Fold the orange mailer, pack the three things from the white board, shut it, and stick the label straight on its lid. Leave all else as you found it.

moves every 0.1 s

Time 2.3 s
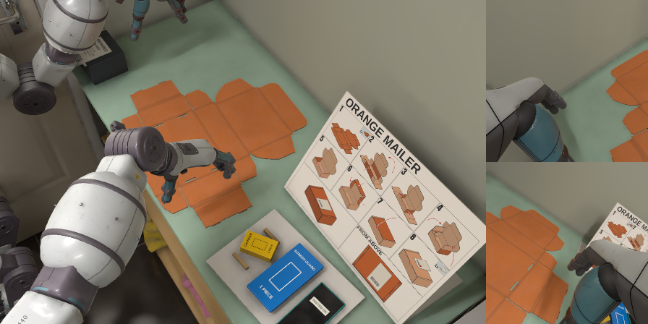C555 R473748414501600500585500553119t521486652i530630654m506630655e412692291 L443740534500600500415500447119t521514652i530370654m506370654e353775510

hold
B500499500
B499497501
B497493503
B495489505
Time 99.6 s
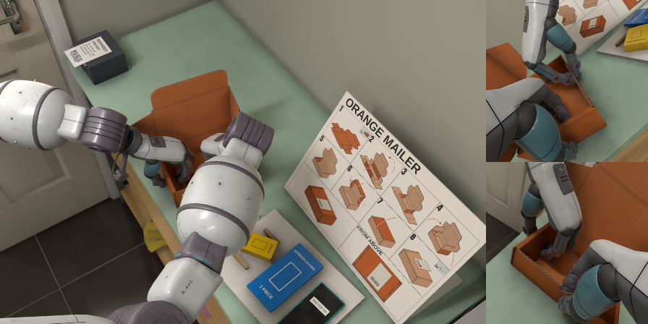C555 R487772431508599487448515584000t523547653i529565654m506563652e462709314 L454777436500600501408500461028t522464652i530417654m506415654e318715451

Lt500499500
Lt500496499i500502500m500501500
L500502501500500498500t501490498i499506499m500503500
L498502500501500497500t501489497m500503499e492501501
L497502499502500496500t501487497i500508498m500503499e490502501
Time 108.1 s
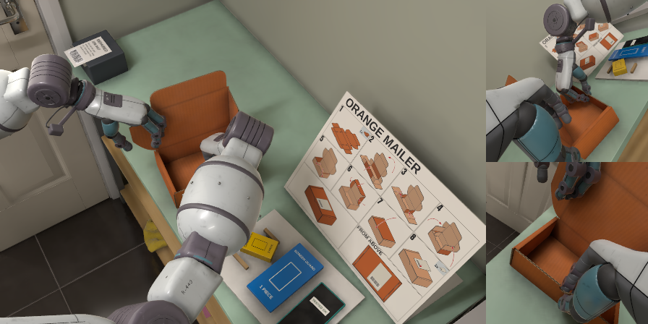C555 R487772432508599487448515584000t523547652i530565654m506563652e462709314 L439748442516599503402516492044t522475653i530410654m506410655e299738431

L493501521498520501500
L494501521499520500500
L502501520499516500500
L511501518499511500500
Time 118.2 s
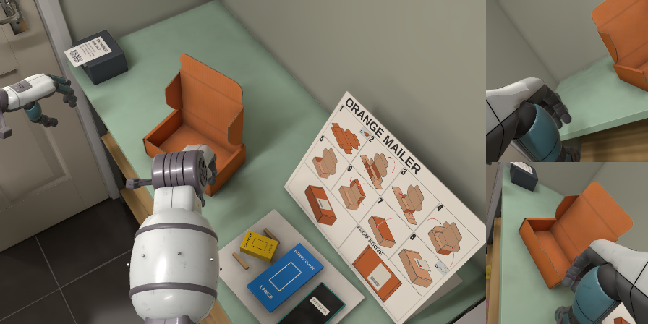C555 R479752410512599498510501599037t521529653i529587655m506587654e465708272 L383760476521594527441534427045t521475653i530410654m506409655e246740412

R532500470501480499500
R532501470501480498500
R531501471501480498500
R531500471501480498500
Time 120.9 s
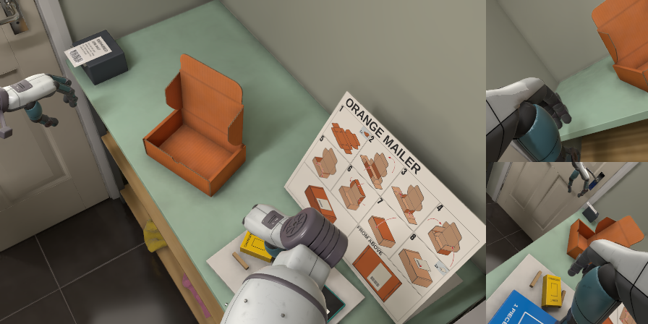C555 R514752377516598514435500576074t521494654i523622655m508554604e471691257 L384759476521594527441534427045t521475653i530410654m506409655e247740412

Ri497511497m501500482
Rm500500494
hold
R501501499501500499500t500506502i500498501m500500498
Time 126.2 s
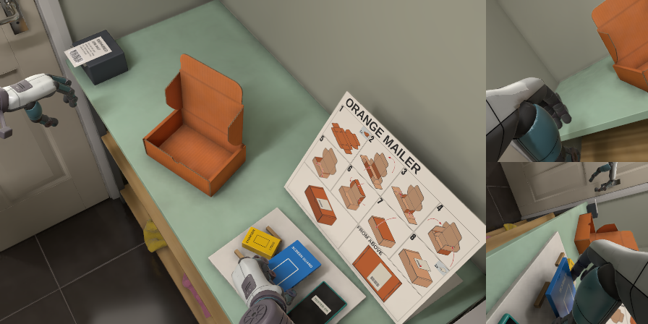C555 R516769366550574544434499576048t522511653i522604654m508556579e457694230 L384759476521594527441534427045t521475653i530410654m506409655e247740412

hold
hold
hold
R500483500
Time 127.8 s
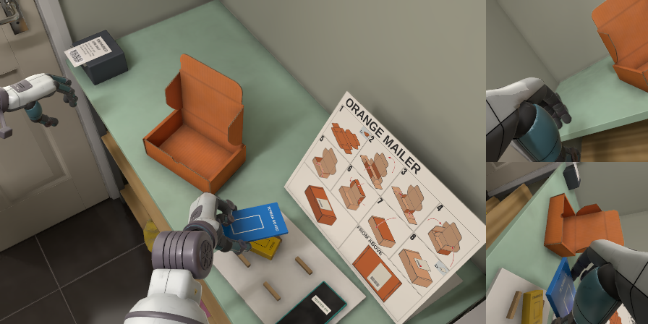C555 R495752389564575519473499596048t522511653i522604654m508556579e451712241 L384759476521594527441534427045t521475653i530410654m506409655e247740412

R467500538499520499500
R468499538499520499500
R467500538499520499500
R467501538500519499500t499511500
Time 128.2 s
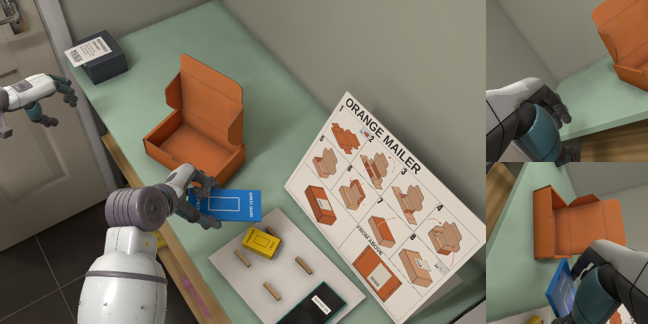C555 R484751402566575503497499600048t522511653i522604654m508556579e437735265 L384759476521594527441534427045t521475653i530410654m506409655e247740412

R466501538499519500500
R467501539499519500500
R467500539499520499500
R467502539499520499500
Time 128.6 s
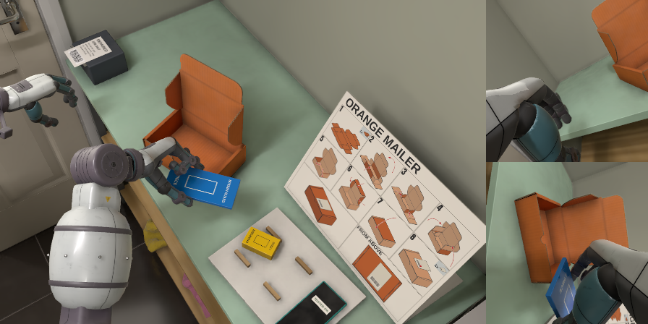C555 R471752416565575485523499597048t521511653i522604654m508556579e422747292 L384759476521594527441534427045t521475653i530410654m506409655e247740412

R467501539499519500500e475506566
R467502539499518500500e497492560
R469501538499519500500e505485559
R470501537499519500500e491486561
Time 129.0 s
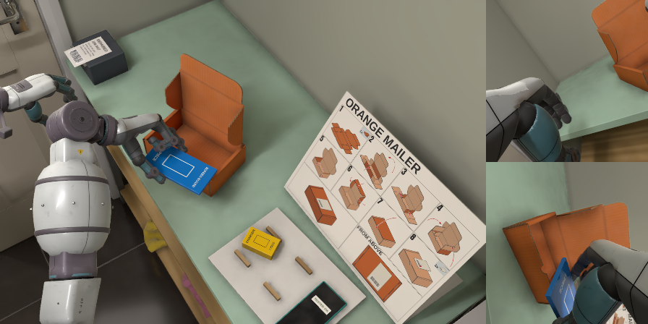C555 R458752430559574468548499587048t521511653i522604654m508556579e418745317 L384759476521594527441534427045t521475653i530410654m506409655e247740412

R474501531499516500500e480492552
R484500517
R494500505
Rt502512499i501490500
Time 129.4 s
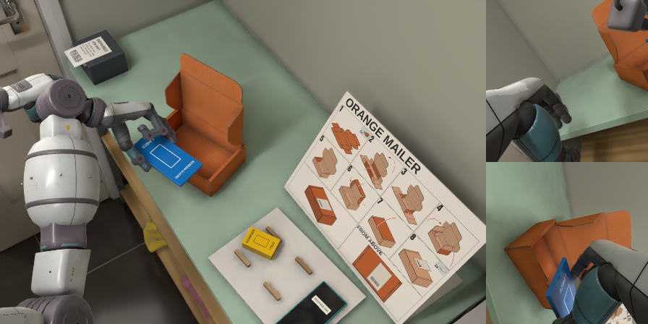C555 R450752438554574459561500580048t521511653i522604654m508556579e412743330 L383760476521594527441534427045t521475653i530410654m506409655e247740412

hold
hold
hold
hold
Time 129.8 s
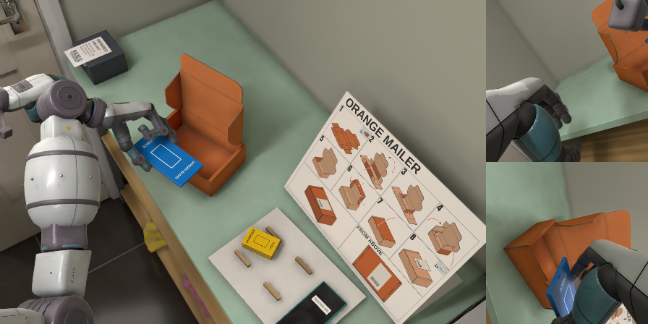C555 R451752438554574460560500580048t522512653i522605655m508556579e412743330 L384759476521594527441534427045t521475653i530410654m506409655e247740412

R500501500
R500501500
hold
Rt500511500i501489500
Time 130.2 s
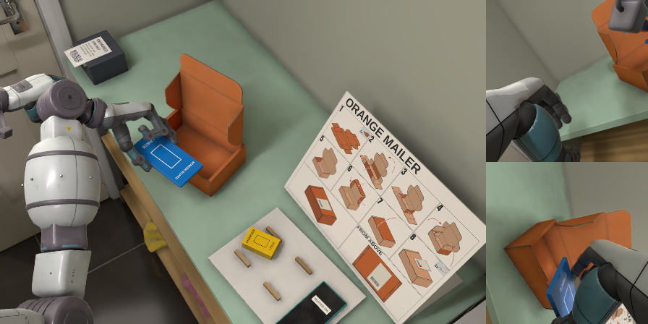C555 R451752438554574460560500580048t522512653i522605655m508556579e412743330 L384759476521594527441534427045t521475653i530410654m506409655e247740412

hold
R501500502
R510503512503500501500
R520507524505500501500
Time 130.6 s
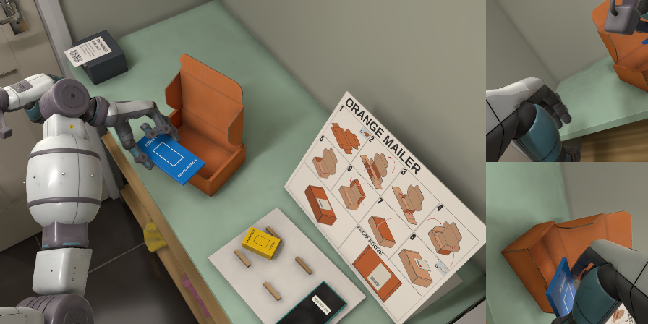C555 R453753441553575461560499580048t522512653i522605655m508556579e412743331 L384759476521594527441534427045t521475653i530410654m506409655e247740412

R526510532507500501500
R527512534507500501500
R525513533508500501500
R523515529507499501500e506491512
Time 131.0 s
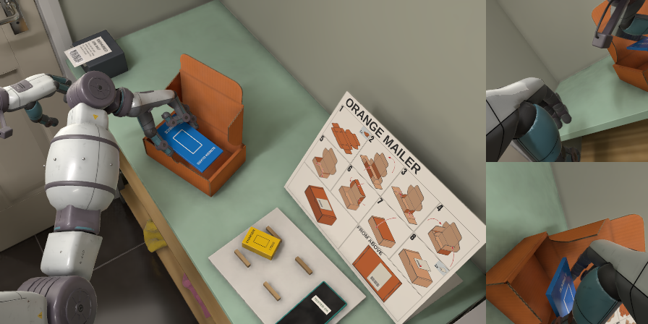C555 R463758455552579468561493579048t522512653i522605655m508556579e413739338 L384759476521594527441534427045t521475653i530410654m506409655e247740412

R516520520504499501500e505493508
R510526511500499502500
R503530505498499503500
R502529503497499503500
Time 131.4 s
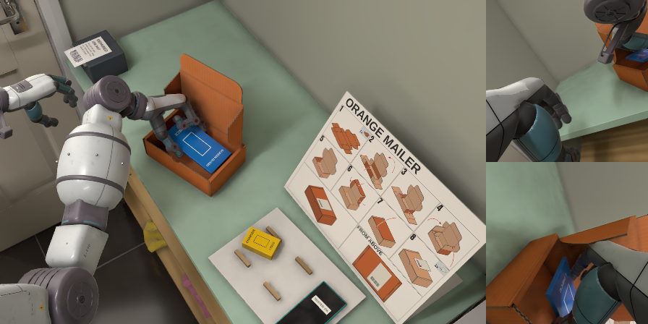C555 R467768459549581467561495579048t522512653i522605655m508556579e414737342 L384759476521594527441534427045t521475653i530410654m506409655e247740412

R500527501498500502500
R501523500498500502500
R500517500
R500510500
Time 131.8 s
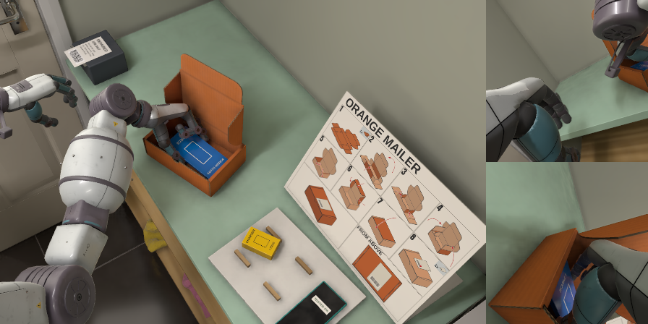C555 R467777459547581465561499579048t522512653i522605655m508556579e412737343 L384759476521594527441534427045t521475653i530410654m506409655e247740412

R499507500
R500506500
hold
hold
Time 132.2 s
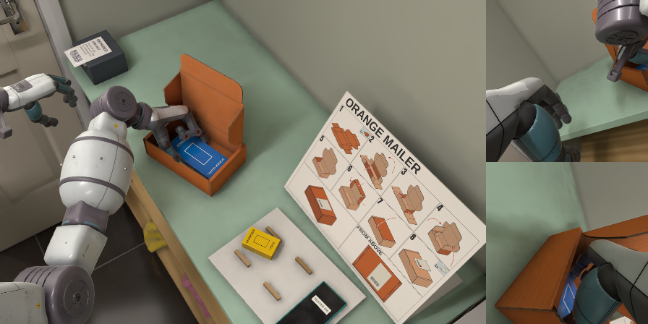C555 R467778459547581465561499580048t520512653i522605655m508556579e412737343 L384759476521594527441534427045t521475653i530410654m506409655e247740412

hold
R500501500t501506500i500494500
Rt500501500i500499500
Rt500499500i500501500
Rt501499500
Rt501499500i500501500
Rt501499500
Rt501496500i500504500
Rt502495500
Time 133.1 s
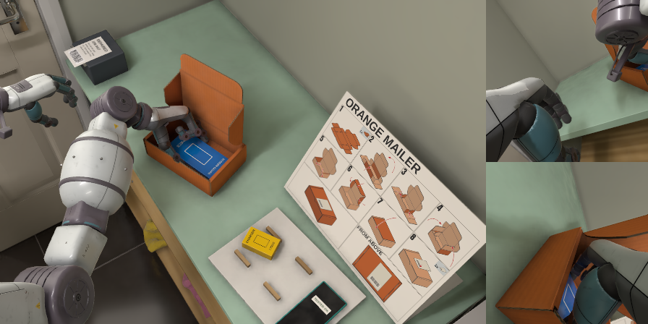C555 R467778459547581465561499580051t519510653i521607655m508556579e412737343 L384759476521594527441534427045t521475653i530410654m506409655e247740412

Ri501504500
Rt502496500i501503500
hold
hold
R500498500i500503499
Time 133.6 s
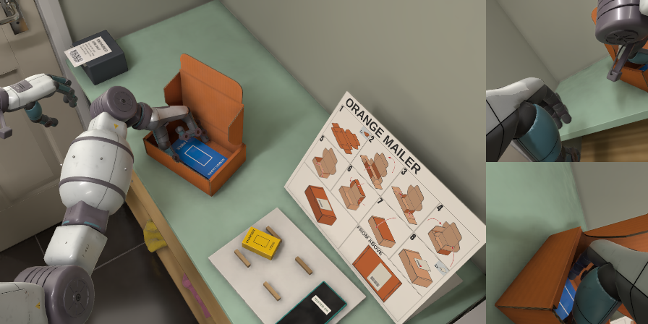C555 R467778459547581465561499580056t520507653i522610655m508556579e412737343 L384759476521594527441534427045t521475653i530410654m506409655e247740412

R500491500t502499500m500499514
R500481500501500499500t501504500i499498500m500499513
R500470500503500498500t500506500i499495500m500499506
R498464497504500497500t500504500i500496500m500500497
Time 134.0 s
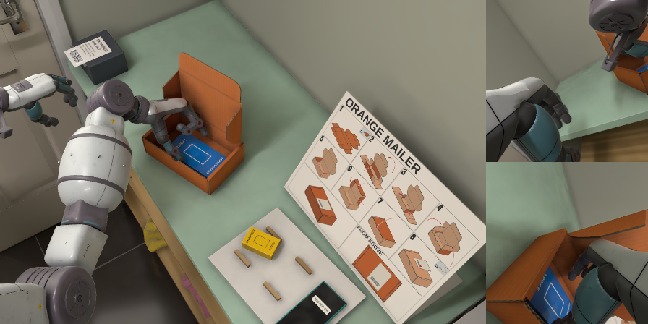C555 R467770459549581467560496580049t522511653i522607655m508554589e413737342 L384759476521594527441534427045t521475653i530410654m506409655e247740412

R496461494504500496500t500497500i500501500m500500502e507502491
R490464486503500497500e506505487
R480475473500500500500e500510481
R476485462497499503500e497514473
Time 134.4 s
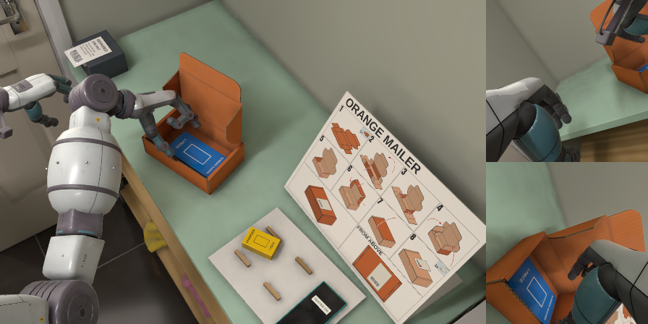C555 R461757452551581470560492580054t522507653i522609655m508554592e414740337 L384759476521594527441534427045t521475653i530410654m506409655e247740412

R483492455495497504500m500500501
R499494454496493505500
R519498453497487506500
R534499453498483507500
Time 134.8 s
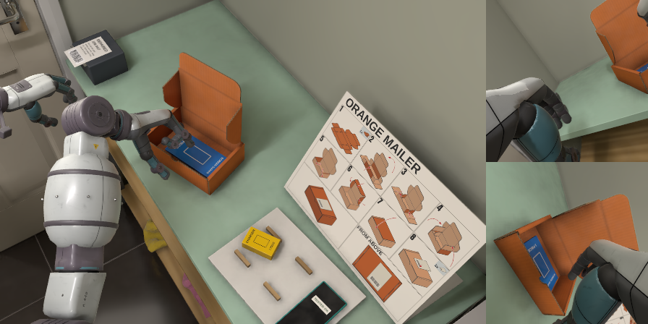C555 R463755434549583474549499587054t522507653i522609655m508554593e418744320 L383759476521594527441534427045t521475653i530410654m506409655e246740412

R541500452499482508500e536495438
R542499453499482508500e537489437
R542499453500482507500
R541498454500482507500
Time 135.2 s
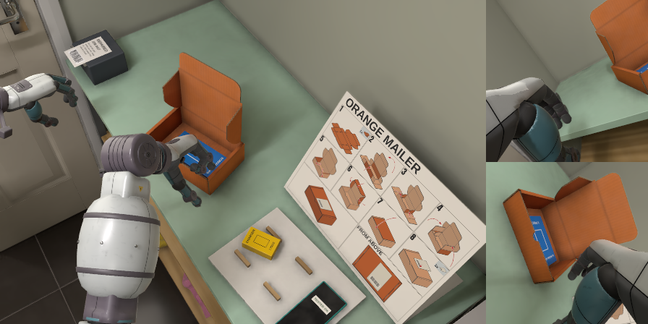C555 R479754416547587485525503597054t522507653i522609655m508554593e432741295 L384759476521594527441534427045t521475653i530410654m506409655e247740412

R541500453499481508500
R542498454500481508500
R543498453500482508500
R543499453500482508500
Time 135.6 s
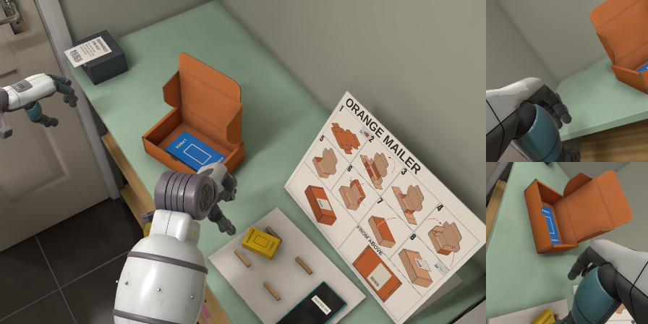C555 R493754400542591494502505600054t522507653i522609655m508554593e444730272 L384759476521594527441534427045t521475653i530410654m506409655e246740412

R543498453500482508500e524466456
R543499454500482508500e521467463
R543499454500481508500e518470471
R544498454500481508500
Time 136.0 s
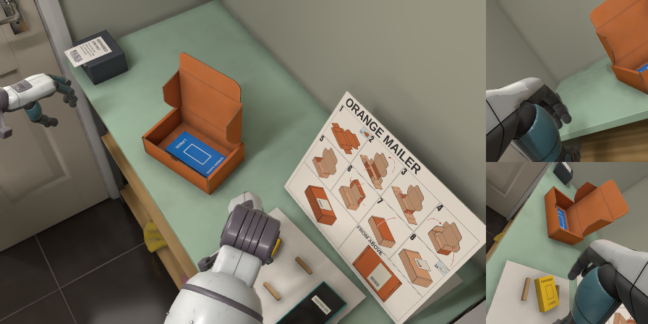C555 R509753383533594503476505597054t522507653i522609655m508554593e453717257 L384759476521594527441534427045t521475653i530410654m506409655e247740412

R544498454500482508500
R544498454500482508500
R543499455499482507500
R536499463499485506500
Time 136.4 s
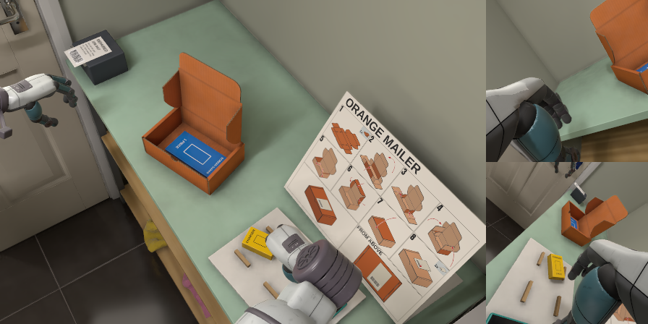C555 R527753363520597511449501586054t522507653i522609655m508554593e459708253 L384759476521594527441534427045t521475653i530410654m506409655e247740412

R520499480
hold
R500500500499500500500
hold
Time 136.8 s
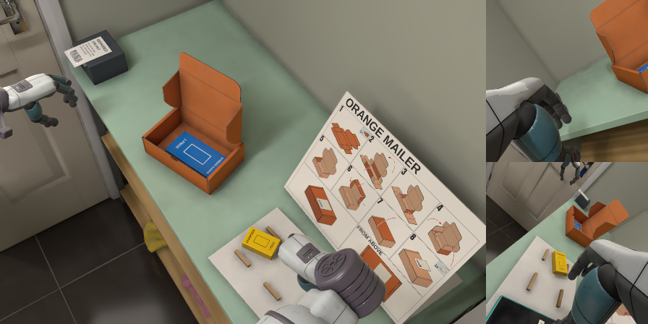C555 R530752360517598512445500583054t522507653i522609655m508554593e461706255 L384759476521594527441534427045t521475653i530410654m506409655e247740412

R500500499500500500500
R501501499501500499500t500501500i500499500
R501505496504500494500t500503500i500497500m500500499
R501510493508500488500t500501500i500499500m500501500
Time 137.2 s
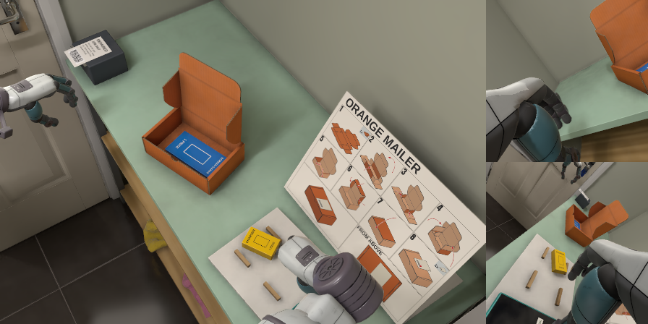C555 R531753359522596515445500583052t522508653i522607655m508554593e461706253 L384759476521594527441534427045t521475653i530410654m506409655e247740412

R500513490510501484500m500501500
R500513489511501483500m500500501
R501513490512500482500m500499500
R501515490512500482500
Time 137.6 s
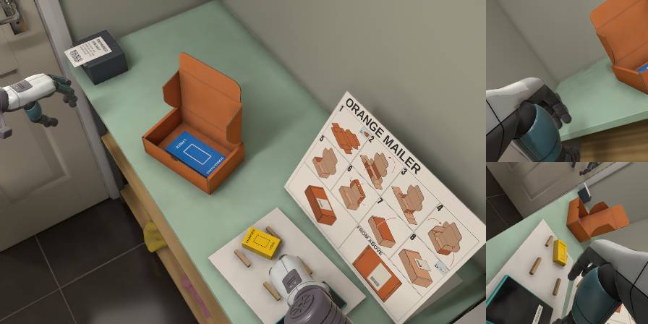C555 R532758356544585529445500584052t522508653i522607655m508554593e451711240 L384759476521594527441534427045t521475653i530410654m506409655e247740412

R501515491512500483500
R501514491511501483500
R502513491511501483500
R501514492511501482500
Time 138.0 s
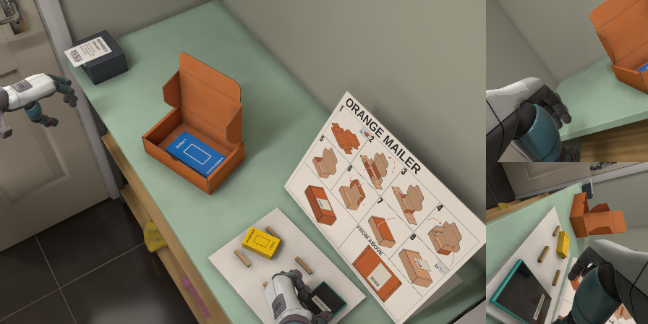C555 R533763353562567541446499584052t522508653i522607655m508554593e439719233 L384759476521594527441534427045t521475653i530410654m506409655e247740412

R501514493511500482500
R501515494511500482500
R501522493511501483500
R501533493510501485500
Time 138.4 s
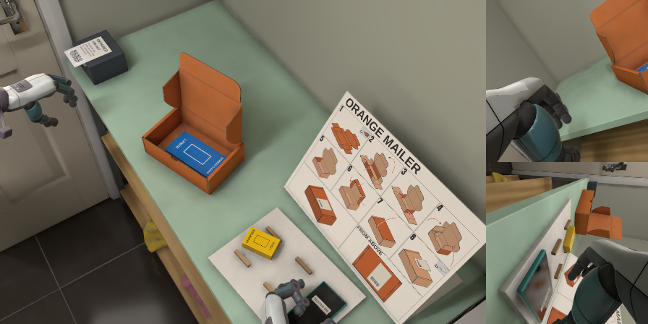C555 R534769350575544549446499584052t522508653i522607655m508554593e423731234 L384759476521594527441534427045t521475653i530410654m506409655e247740412

R500532496506501490500
R501522499
R501509501
hold
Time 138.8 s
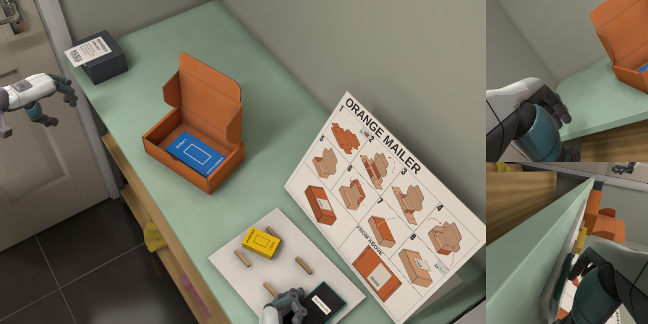C555 R535777350578537550446499584052t522508653i522607655m508554593e415739241 L384759476521594527441534427045t521475653i530410654m506409655e247740412

R499501500
hold
hold
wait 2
R501500499
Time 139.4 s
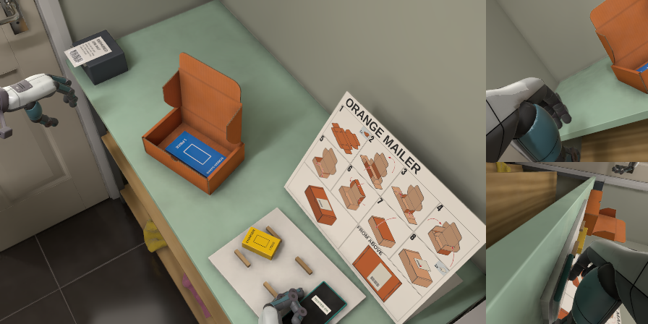C555 R535777350578538550446499584052t522508653i522607655m508554593e415739241 L384759476521594527441534427045t521475653i530410654m506409655e247740412

hold
R501499499
hold
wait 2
R500501500
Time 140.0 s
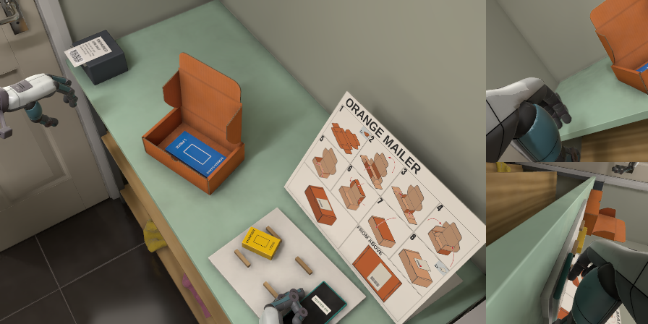C555 R535777350578538550446499584052t522508653i522607655m508554593e415739241 L384759476521594527441534427045t521475653i530410654m506409655e247740412

R500503500
R500504500
R500504500
R500503500
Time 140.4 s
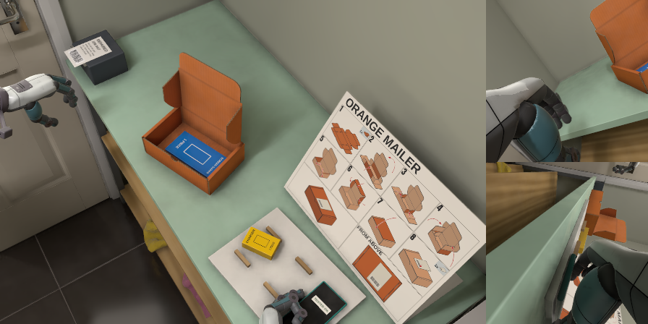C555 R535778350578538550446499584052t522508653i522607655m508554593e415740241 L384759476521594527441534427045t521475653i530410654m506409655e247740412

R500504500
R500504500
R500500500
hold
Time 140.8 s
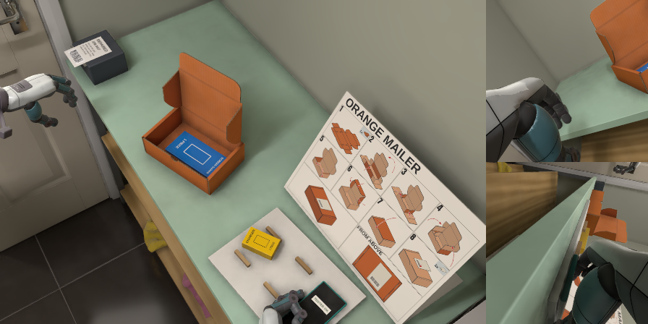C555 R535779350578537550446499584052t520508653i521608655m508554593e414740242 L383759476521594527441534427045t521475653i530410654m506409655e247740412

hold
Ri500501500
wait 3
Rt502499500
Ri501500500
hold
hold
Rt501500500
Rt500501500i500497500
R500501501i500495500
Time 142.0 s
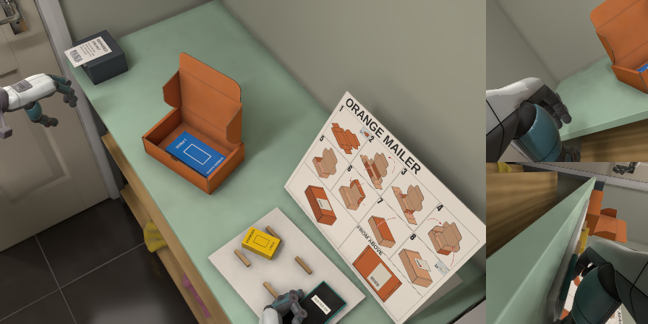C555 R535778350578538550446499584053t522508653i522608655m508554593e415740241 L384759476521594527441534427045t521475653i530410654m506409655e247740412

hold
Ri500495500
Ri500495500
Ri500495500
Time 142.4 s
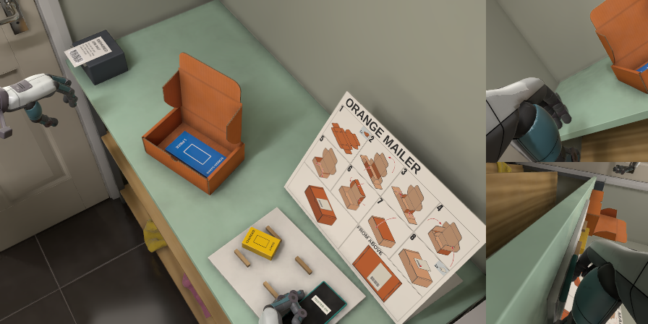C555 R535779350578538550446499584052t521507653i521605654m508554593e415740242 L384759476521594527441534427045t521475653i530410654m506409655e247740412

Rt501504500i501497500
Rt501509500i502494500m500500497
R501501500t501514500i502489500m500499496
R501502500502500501500i501488500
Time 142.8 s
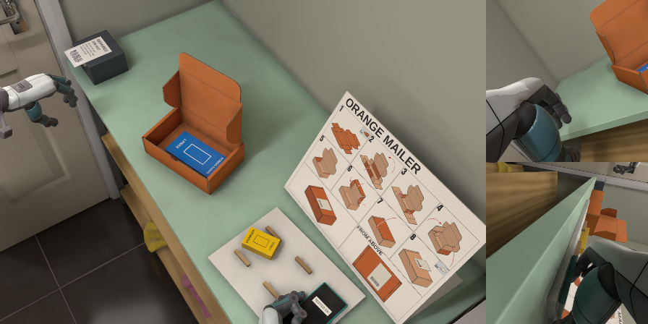C555 R535779350578537550446499584047t521511653i522601655m508554590e415740242 L384759476521594527441534427045t521475653i530410654m506409655e247740412

R500503500503500502500t501515499i501486499m500500496
Rm500500496
Rt504515500i502486499m500500496
Rm500500496
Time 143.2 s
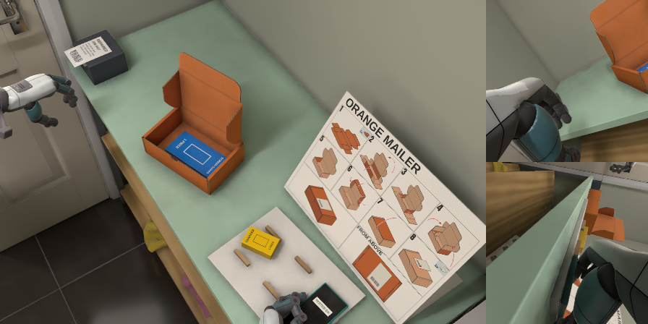C555 R535779350577537551446496584045t518512653i521600655m508554586e414741243 L384759476521594527441534427045t521475653i530410654m506409655e247740412

Rm500500496
R500501500
R500497500499500500500t504514499m500501497
R500492501498500500500
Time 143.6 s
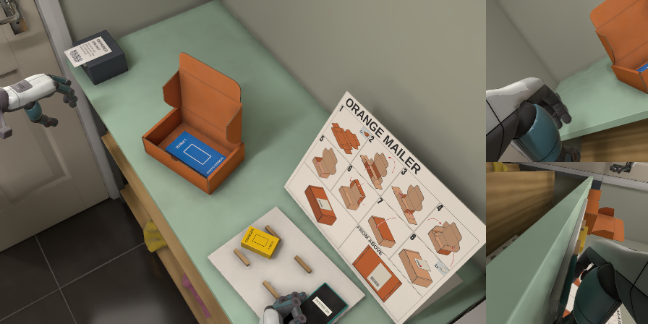C555 R535779350578538551446497584044t520512653i522600655m508554581e414741242 L383760476521594527441534427045t521475653i530410654m506409655e247740412

R500484501497499501500
R500477501496499504500m500501498
R501467500493499509500
R501459501490499514500
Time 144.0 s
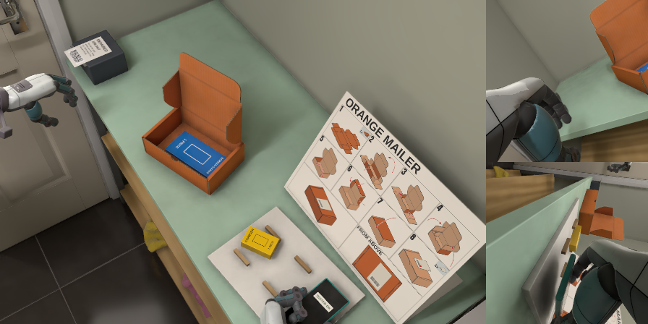C555 R535772350576542549446499584045t523513653i522600655m508555579e421734236 L384759476521594527441534427045t521475653i530410654m506409655e247740412

R502454503489499516500
R499459505490500517500
R489469514493505513500
R478479525495509508500t499514499
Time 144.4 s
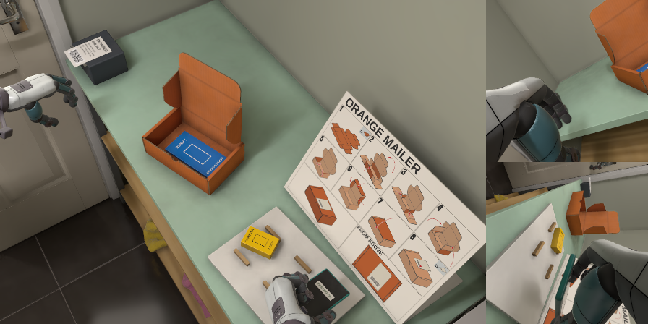C555 R534755352565565540448500585045t523513653i522600655m508555579e437717229 L384759476521594527441534427045t521475653i530410654m506409655e247740412

R466490536498513504500
R462495541500515502500e486526519
R458500545501517501500e472546535
R458500546501518500500e463556549
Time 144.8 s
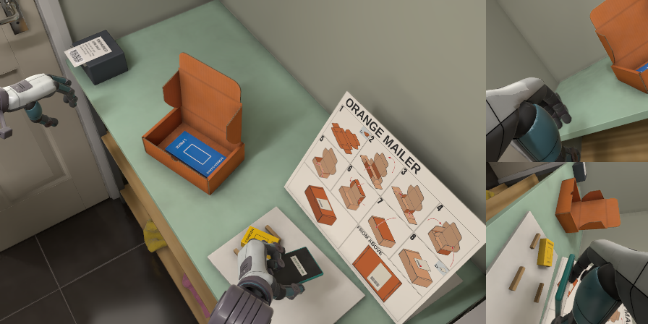C555 R522753364568569527463500593045t522513653i522600655m508555579e433725236 L384759476521594527441534427045t521475653i530410654m506409655e247740412

R458499547500518499500e458558560
R458500546500518499500
R459499546500519500500
R459500546500519500500
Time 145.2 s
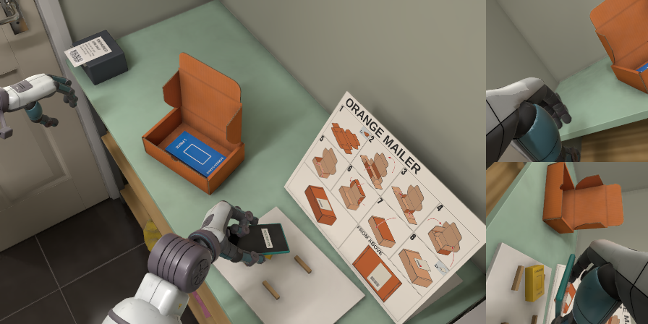C555 R503753384573568507491500600045t522513653i522600655m508555579e416746261 L384759476521594527441534427045t521475653i530410654m506409655e247740412

R458500547500519500500e447533578
R458502547499518500500e455523572
R458500547499518500500e476510558
R458501546499518500500e498500546
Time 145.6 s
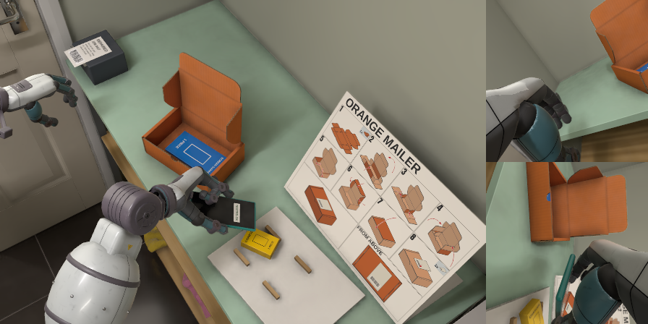C555 R487753402572569488516500599045t522513653i522600655m508555579e400756288 L383759476521594527441534427045t521475653i530410654m506409655e247740412

R459501546499518500500e511495543
R460502546500518500500e516491545
R460501546500518500500e520488549
R460500546500518500500e521483554
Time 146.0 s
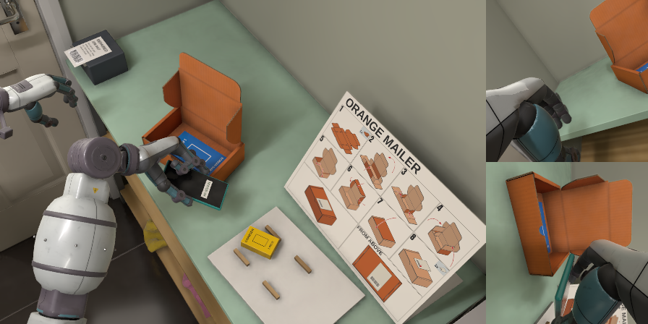C555 R470753419567568470541500591045t522513653i522600655m508555579e405753306 L384759476521594527441534427045t521475653i530410654m506409655e247740412

R460501545499518501500t498513499e511483559
R462499544500517500500e492485562
R474499530500511501500e486491544
R487500513
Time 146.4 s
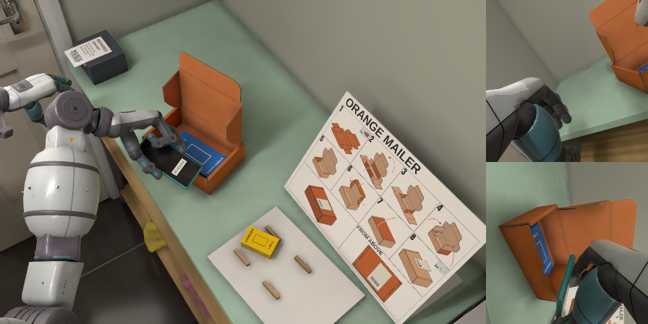C555 R455754435559568456560500580045t520513653i522600655m508555579e405747328 L384760477521594527441534427045t521475653i530410654m506409655e247740412

hold
hold
Rt501514499
R500500500500500500500
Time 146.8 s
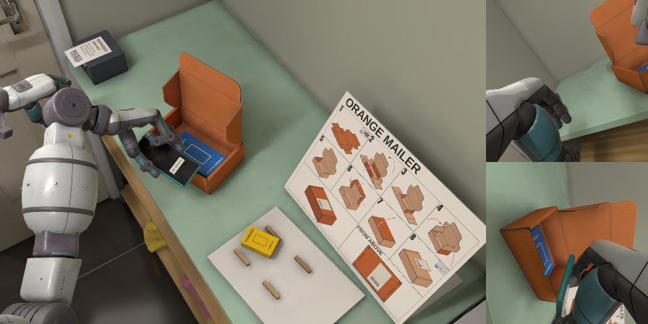C555 R455754435558568456560500580045t520513653i522600655m508555579e404747329 L384759476521594527440534427045t521475653i530410654m506409655e247740412

R501500502
R509501513502500499500
R519503527503500498500
R525504536504500497500
